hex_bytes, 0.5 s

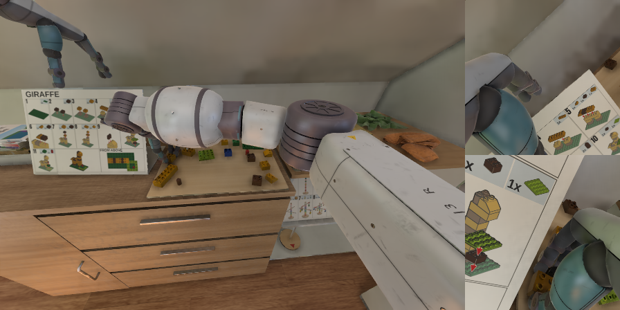R -256 373 504, -1 100 0, 31 0 95, 26, tips 21 33 153, 30 79 155, 6 80 154. L -437 84 506, 0 100 0, -20 0 -98, 119, tips 21 14 152, 30 -130 154, 6 -130 154. Base. Camera 1252, 0 59 80, 100 0 0

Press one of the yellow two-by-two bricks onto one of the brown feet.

803800697800800800E848098207F18027E37F68007E87F6800800800800800800000800800800800800800800800800800800800
